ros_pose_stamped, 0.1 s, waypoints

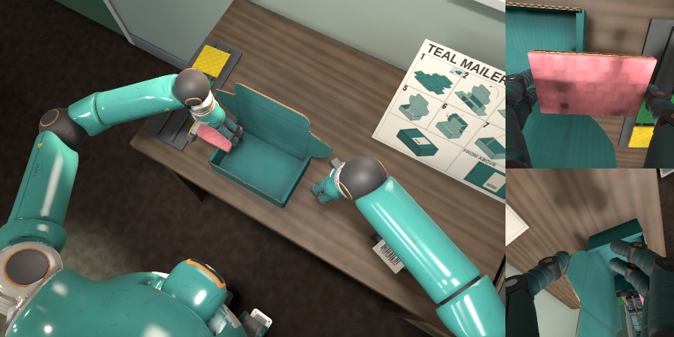R 487 -122 213, 20 18 -96, -90 42 -11, 45, tips 0 -31 145, 12 31 146, -12 30 147. L 490 207 118, 6 -1 -100, -1 100 -1, 116, tips 0 69 146, 12 -65 146, -12 -65 147. Base. Camera 228 -149 1042, 22 23 -95, 51 -85 -8
right_pose: {position: {x: 0.4872, y: -0.1223, z: 0.2130}, orientation: {x: -0.537, y: 0.832, z: 0.023, w: 0.135}}
right_gripper: {position: 0.0447}
right_thumb: {thumb_x: 0.0000, thumb_y: -0.0314, thumb_z: 0.1452}
right_index: {index_x: 0.0115, index_y: 0.0307, index_z: 0.1462}
right_middle: {middle_x: -0.0115, middle_y: 0.0302, middle_z: 0.1467}
left_pose: {position: {x: 0.4899, y: 0.2074, z: 0.1177}, orientation: {x: -0.007, y: 1.000, z: -0.006, w: 0.028}}
left_gripper: {position: 0.1163}
left_thumb: {thumb_x: 0.0000, thumb_y: 0.0686, thumb_z: 0.1464}
left_index: {index_x: 0.0115, index_y: -0.0648, index_z: 0.1464}
left_middle: {middle_x: -0.0115, middle_y: -0.0648, middle_z: 0.1469}
base: {forward: 0.0000, left: 0.0000, turn_left: 0.000}

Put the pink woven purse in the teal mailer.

right_pose: {position: {x: 0.4876, y: -0.1225, z: 0.2126}, orientation: {x: -0.532, y: 0.834, z: 0.025, w: 0.140}}
right_gripper: {position: 0.0441}
right_thumb: {thumb_x: 0.0000, thumb_y: -0.0308, thumb_z: 0.1452}
right_index: {index_x: 0.0115, index_y: 0.0309, index_z: 0.1462}
right_middle: {middle_x: -0.0115, middle_y: 0.0302, middle_z: 0.1458}
left_pose: {position: {x: 0.4905, y: 0.1578, z: 0.1098}, orientation: {x: -0.023, y: 0.999, z: -0.007, w: 0.029}}
left_gripper: {position: 0.1016}
left_thumb: {thumb_x: 0.0000, thumb_y: 0.0597, thumb_z: 0.1487}
left_index: {index_x: 0.0115, index_y: -0.0575, index_z: 0.1478}
left_middle: {middle_x: -0.0115, middle_y: -0.0578, middle_z: 0.1482}
base: {forward: -0.0002, left: -0.0002, turn_left: 0.000}
